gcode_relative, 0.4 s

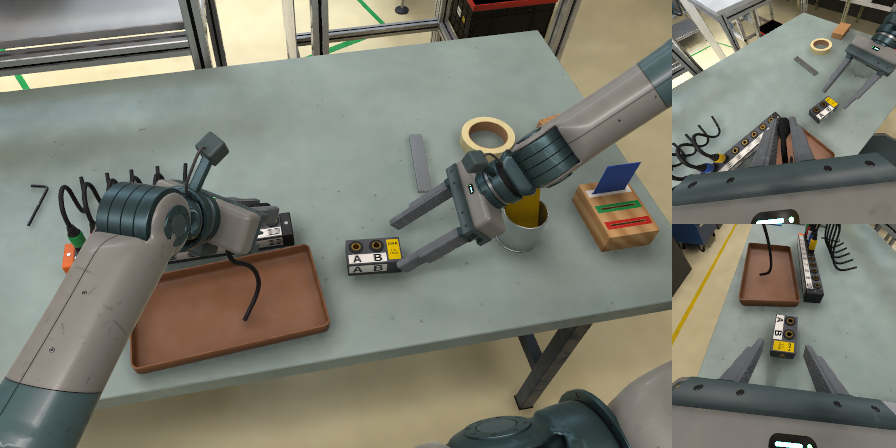R 496 190 51, 12 70 -71, 99 -16 0, 75. L 506 408 186, 53 -45 -71, -64 -76 0, 20. Camera -13 423 811, 60 -14 -79, -24 -97 -1

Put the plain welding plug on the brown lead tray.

T1 G91 G1 X-4.7 Y-30.8 Z60.2
T2 G91 G1 X-9.0 Y46.9 Z-54.4 A-4.1 B-5.4 C6.6 S0.4
